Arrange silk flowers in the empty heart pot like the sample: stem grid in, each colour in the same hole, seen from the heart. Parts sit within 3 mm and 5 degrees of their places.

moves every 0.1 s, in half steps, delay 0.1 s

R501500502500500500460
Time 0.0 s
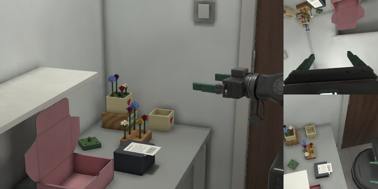C518 R541596567422507562438499422110e617516570

R496506512499504498460
R487514528496512498460
R475526550491524497460
R465540571485534496460
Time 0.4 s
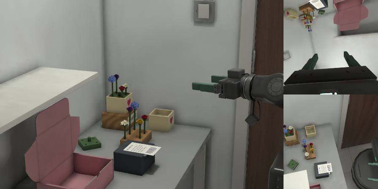C518 R538599573428510569431497428069e613517568

R460548584478540495466
R461550590471546500500
R464548594467548505500
R464548594462550508500
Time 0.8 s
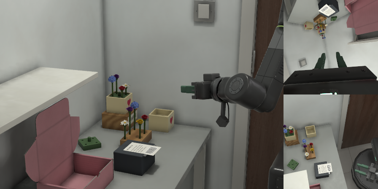C518 R529610592454526585411486456035e600520568

R462548592460550512500
R464548591459550518500
R466546590458552523500
R466546590457552529500
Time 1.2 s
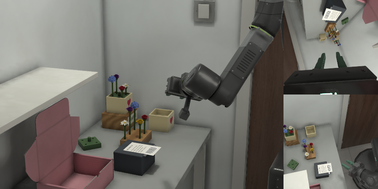C518 R521621611483549585405468500035e589523575

R465544588458552530500
R464542586459552532500
R460542584461552535500
R456544582463550539500
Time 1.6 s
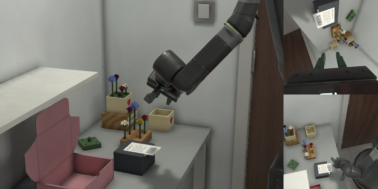C518 R514629628498569572421455541035e582526582

R452546580464550540500
R447548576464548540500
R442548572469546540500
R437550568472544540500
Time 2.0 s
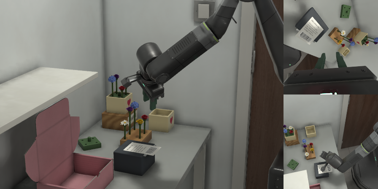C518 R500641647498587549463454580035e570533597

R432552564472542540500
R431552562473540539500
R428554557477536537500
R424554555478534536500
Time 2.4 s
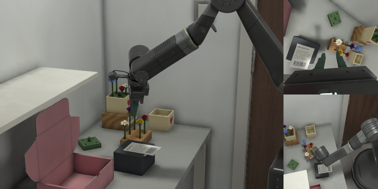C518 R485653661485593533501467594035e559543609

R422556552480532535500
R422556549482530534500
R420556546483526533500
R419556544485524532500
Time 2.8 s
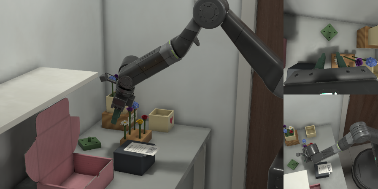C518 R467666672469592525530484594035e549557619

R423554539487520528500
R430548532491516523500
R445536522495510518500
R462524515497506514500
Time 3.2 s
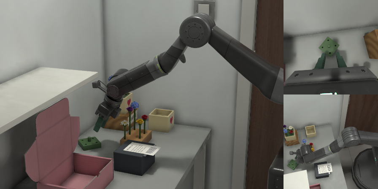C518 R452677680457587523543498590035e541573624

R481512508498502508500
R494504502
hold
R501498497
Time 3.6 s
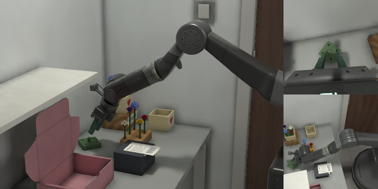C518 R449679681454586523544500590035e540576625

hold
hold
hold
R503496498
hold
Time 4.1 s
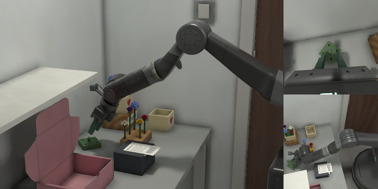C518 R449679681454586523544500590035e540576625

hold
hold
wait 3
R494510502
R486524504
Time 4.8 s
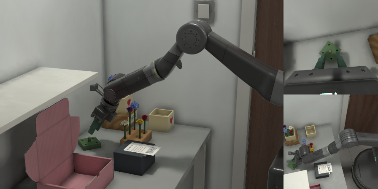C518 R449679681454586523544500590035e540576625

R482532505
R482532505
R484526505
R489520505
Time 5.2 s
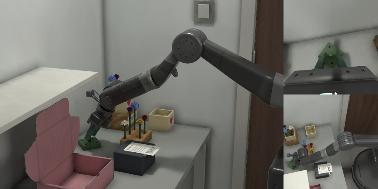C518 R445686682454586523544500590035e537583626

hold
hold
R503496501500502500473
hold
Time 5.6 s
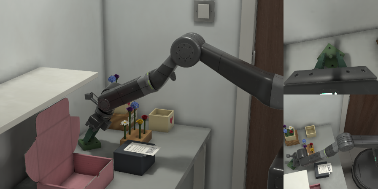C518 R444688682454586523545500589035e536586627

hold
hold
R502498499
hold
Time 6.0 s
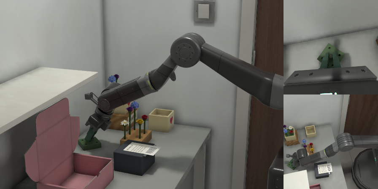C518 R444688682454586523545500589012e536586627

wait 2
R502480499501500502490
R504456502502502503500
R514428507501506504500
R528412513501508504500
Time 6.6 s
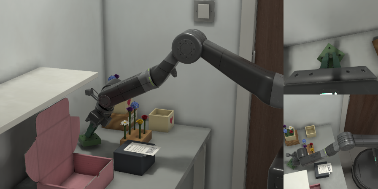C518 R445679683453585525547500588013e539580626

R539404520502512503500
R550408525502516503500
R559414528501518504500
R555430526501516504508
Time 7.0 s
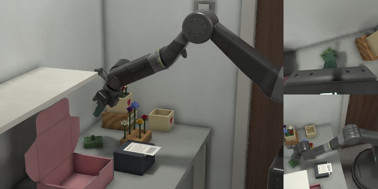C518 R455660688453583531556501583000e548563625

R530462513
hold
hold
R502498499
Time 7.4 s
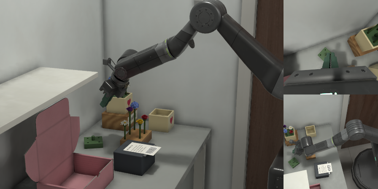C518 R459655690454582532559501581006e551559625

R502498499500500500529
R499508496
R494522492499498498500
R490540488498496497500
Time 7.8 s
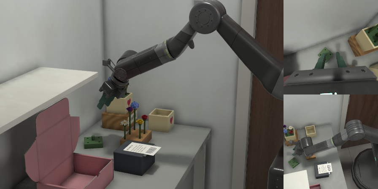C518 R459657689454583532559501581035e551559625

R486554483499496496500
R481564479499494496500
R481566479498494497500
R481566482498494497500
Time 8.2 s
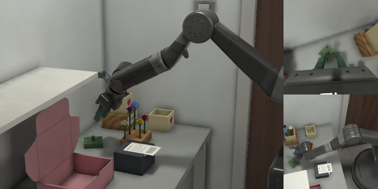C518 R455669686455584530556500583035e545567625

R478564485498496497500
R479558494499498498500
R482548502
R486536507
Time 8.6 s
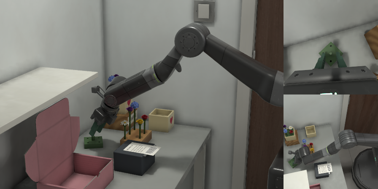C518 R450684684457586527554500584035e538580626

R488526508
R493514504
R498504501
hold
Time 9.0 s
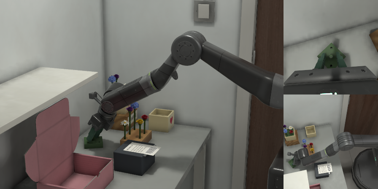C518 R448688685456586527554500584035e537585627

R502498499500500500473
hold
hold
hold
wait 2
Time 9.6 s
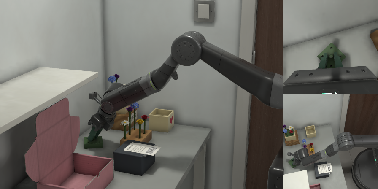C518 R448688685457586527554500584013e537585627

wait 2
R503480501501500502490
R504458502502500503500
R513432508502502503500
R523414513502504506500
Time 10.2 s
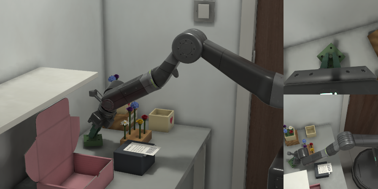C518 R448684685456585528554500584012e538582627

R533406521502506506500
R542406527503508505500
R550412532503510505500
R556414535502512506500
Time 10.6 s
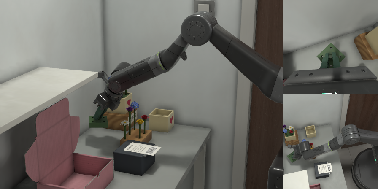C518 R456663690453582532558501581012e548563627

R562420536502512506500
R570426537503514505500
R578438537502514503500
R585448537501514502500
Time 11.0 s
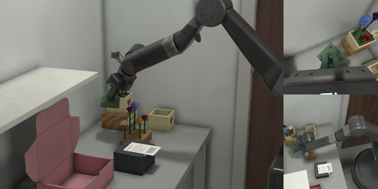C518 R468648698453580537565502576012e557552627

R592466538500516500500
R598486536499516498500
R596508540498518497500
R592524545497518495500
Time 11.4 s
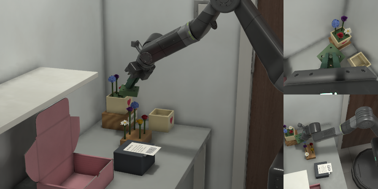C518 R487641706457580542573503569012e569543629

R584542550496518493500
R574552554496516493500
R565564555496516493500
R559566552496516493500
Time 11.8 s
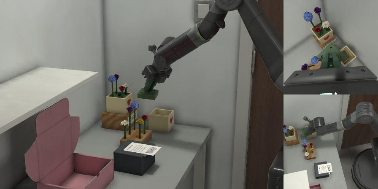C518 R505649717466583545581502558012e572544636

R550562546497512495500
R540554536496510498500
R527542523
R515528512
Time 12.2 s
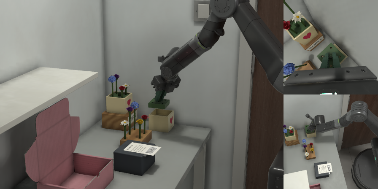C518 R517664728474586544587501550012e571552647

R508512504
R502502499
hold
hold
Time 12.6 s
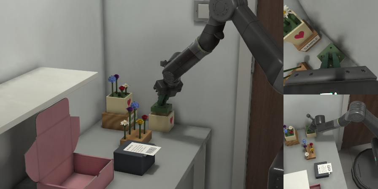C518 R518667730474586545587501550012e570554648

hold
hold
hold
R501496497
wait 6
R501506497502502499500
R502512496
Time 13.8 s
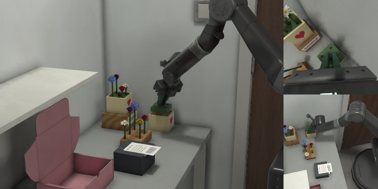C518 R518667729474586545587500549012e570554648

R502516496
R502518499
R502524499
R502526499
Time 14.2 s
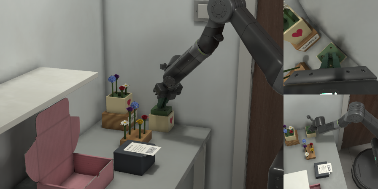C518 R518671729475585545587500549012e569556649

R502522499
R502516496
R502508496
R501500497
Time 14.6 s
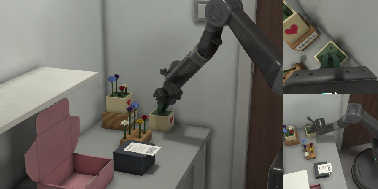C518 R518676729475586545587500549012e568559651

hold
R499496498502500499500
hold
R502498499
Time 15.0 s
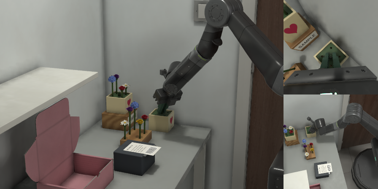C518 R518676729475585546587499549012e567559651

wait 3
R502498499
hold
hold
R502498499500500500511
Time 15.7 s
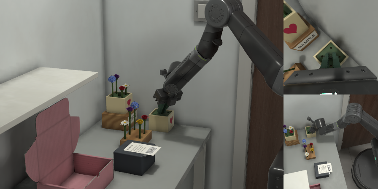C518 R518677729475585546587499549012e568559651

hold
hold
hold
hold
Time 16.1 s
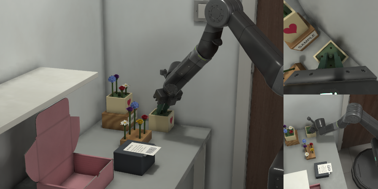C518 R518677729475585546587499549023e568559651

R501498497
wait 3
R505484489
R508468480
R507456467
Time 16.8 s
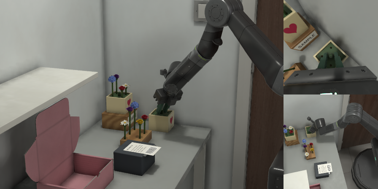C518 R519674728475585546587499549023e569556649

R504454455498500501491
R492456433497498499500
R480460415
R467472407497496499500
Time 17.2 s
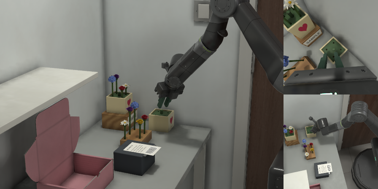C518 R518665716475586545587500550020e571547639

R460482407497496499500
R452490409497496499500
R447494413497496499500
R441498422498496501500
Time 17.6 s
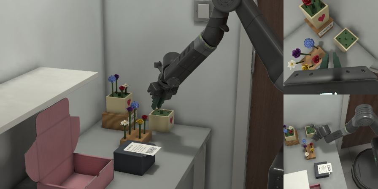C518 R508662697474587543585500552014e568543628

R433500434499496503500
R427502459501498504500
R431506483502498506500
R453512498
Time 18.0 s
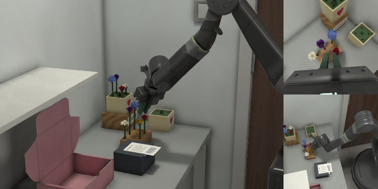C518 R495662685472586542584501554014e563545623

R473510503
R491506504501500502500
hold
hold
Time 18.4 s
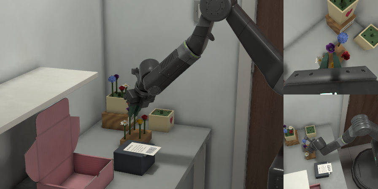C518 R488664686470585543584502554014e558549623

R500498500
hold
hold
hold
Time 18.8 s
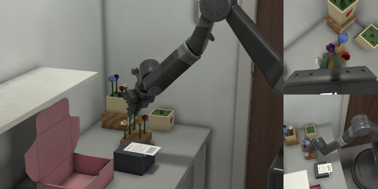C518 R488664686470585543584503554014e558549623

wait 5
R501508504
R498520511
R494530516
R491530515
R492524513
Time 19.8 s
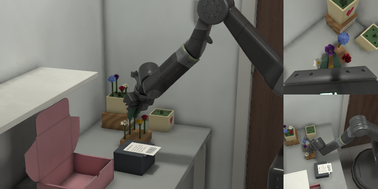C518 R487668688470585543584502554014e556553625

R494516509
R498508504
hold
R502498499
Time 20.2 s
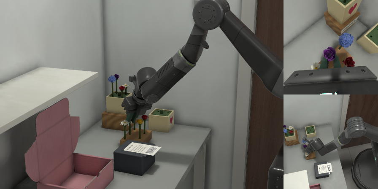C518 R485673690470585543584503554014e554557628

R502498499500500500486
hold
hold
hold
hold
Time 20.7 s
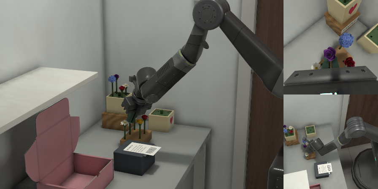C518 R485673690470585543584503554005e554557627

hold
R502480499
R503462501
R503446501
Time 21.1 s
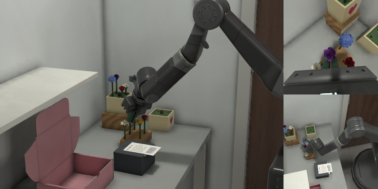C518 R485671690470585542584503554005e554556627

R506440501
R513434506501498502500
R525438512
R549452530501500497500
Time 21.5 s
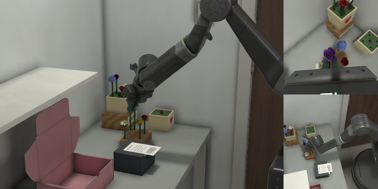C518 R487657691469585543584503555005e562546624

R569470550499500496500
R572478570499500496500
R564480582
R555482591501500497500
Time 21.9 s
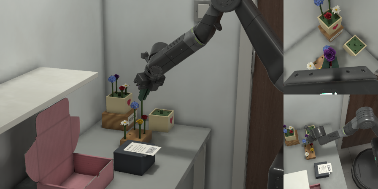C518 R501650703471586542584501555005e570542630

R548482595502500499500
R544486596503500501500
R540492593504500502500
R536508579
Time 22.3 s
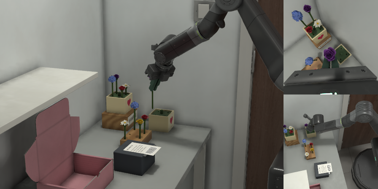C518 R511648724471586543583501555005e574545641

R528526561502502499500
R518532534
R507528510
R502514499
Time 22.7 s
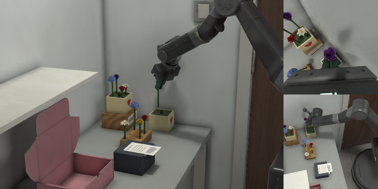C518 R516653736472585544584500555005e574550647

hold
hold
hold
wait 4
R501506497
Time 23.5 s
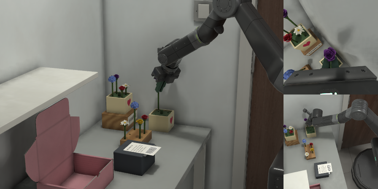C518 R515655736472585544584500554005e573551647

R499514498
R499518498
R501520497
R501530497
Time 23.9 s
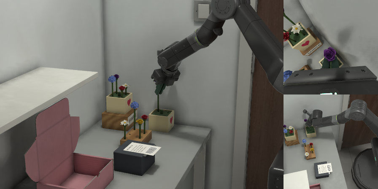C518 R515659736472585544584500554005e572553648

R502540499
R502546499
R502544499
R501534497
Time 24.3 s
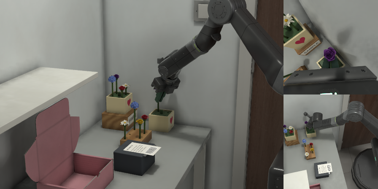C518 R515668736472585544584500554005e569558651

R501522497
R501508497
hold
hold
hold
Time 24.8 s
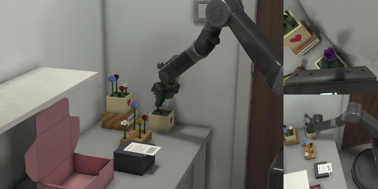C518 R515671736471585544584500554005e569559652

R501500497500500500510
R501500497500500500508
hold
hold
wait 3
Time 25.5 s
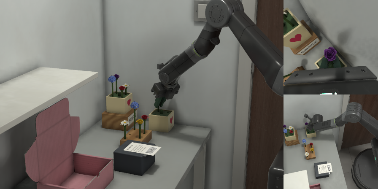C518 R515672736472585544584500555013e568560652

hold
R506484491
R511468483
R514458474
